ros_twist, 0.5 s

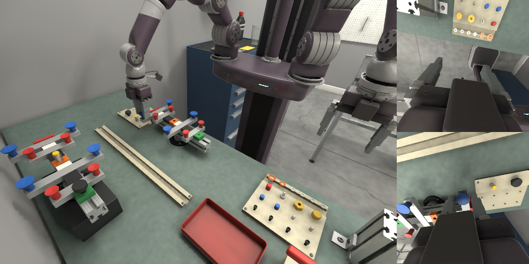R 503 -262 110, 0 0 -100, 0 -100 0, 39. L 320 370 219, 0 1 -100, 0 -100 -1, 94. Base. Camera 837 317 501, -61 -51 -61, -66 75 3

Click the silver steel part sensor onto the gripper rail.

right_twist: {linear: {x: 0.000, y: -0.008, z: 0.027}, angular: {x: 0.00, y: 0.00, z: 0.00}}
right_gripper: {position: 0.039}
left_twist: {linear: {x: 0.000, y: 0.000, z: 0.000}, angular: {x: 0.00, y: 0.00, z: 0.00}}
left_gripper: {position: 0.094}
cmd_vel: {linear: {x: 0.000, y: 0.000}, angular: {z: 0.000}}
